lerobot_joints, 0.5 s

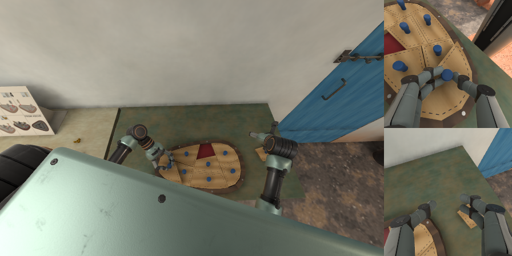R joints -6 -5 117 -4 -72 88, 520 -219 161, 63 -1 -78, 0 -100 0, 44, tips 0 -31 146, 12 30 146, -12 30 146. L joints -17 21 106 60 -99 -12, 267 191 70, -25 -61 -75, -93 36 2, 13, tips 0 15 145, 12 -16 146, -12 -14 146. Torso joints 830. Base. Camera 117 20 776, 49 14 -86, 28 -96 0
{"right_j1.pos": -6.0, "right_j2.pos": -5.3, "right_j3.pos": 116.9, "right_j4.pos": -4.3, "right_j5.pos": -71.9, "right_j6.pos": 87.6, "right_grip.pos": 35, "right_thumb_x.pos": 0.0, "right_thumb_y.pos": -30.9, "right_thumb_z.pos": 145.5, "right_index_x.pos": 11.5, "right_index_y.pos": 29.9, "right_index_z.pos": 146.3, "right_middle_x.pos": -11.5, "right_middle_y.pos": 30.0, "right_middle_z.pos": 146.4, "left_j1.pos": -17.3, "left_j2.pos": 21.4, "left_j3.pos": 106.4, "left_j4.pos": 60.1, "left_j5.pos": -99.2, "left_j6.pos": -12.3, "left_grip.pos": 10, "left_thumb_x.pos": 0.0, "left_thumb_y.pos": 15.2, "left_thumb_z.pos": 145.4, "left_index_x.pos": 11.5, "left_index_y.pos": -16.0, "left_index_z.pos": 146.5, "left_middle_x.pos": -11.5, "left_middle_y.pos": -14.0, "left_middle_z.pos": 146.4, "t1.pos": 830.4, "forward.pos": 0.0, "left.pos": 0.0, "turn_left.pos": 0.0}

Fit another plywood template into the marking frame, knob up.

{"right_j1.pos": -6.0, "right_j2.pos": -5.4, "right_j3.pos": 117.0, "right_j4.pos": -4.3, "right_j5.pos": -71.9, "right_j6.pos": 87.6, "right_grip.pos": 35, "right_thumb_x.pos": 0.0, "right_thumb_y.pos": -31.1, "right_thumb_z.pos": 145.5, "right_index_x.pos": 11.5, "right_index_y.pos": 30.2, "right_index_z.pos": 146.2, "right_middle_x.pos": -11.5, "right_middle_y.pos": 30.3, "right_middle_z.pos": 146.3, "left_j1.pos": -16.7, "left_j2.pos": 20.4, "left_j3.pos": 104.1, "left_j4.pos": 58.5, "left_j5.pos": -98.8, "left_j6.pos": -13.9, "left_grip.pos": 0, "left_thumb_x.pos": 0.0, "left_thumb_y.pos": -1.2, "left_thumb_z.pos": 138.3, "left_index_x.pos": 11.5, "left_index_y.pos": -2.1, "left_index_z.pos": 141.5, "left_middle_x.pos": -11.5, "left_middle_y.pos": -1.1, "left_middle_z.pos": 141.4, "t1.pos": 830.5, "forward.pos": 0.0, "left.pos": 0.0, "turn_left.pos": 0.0}
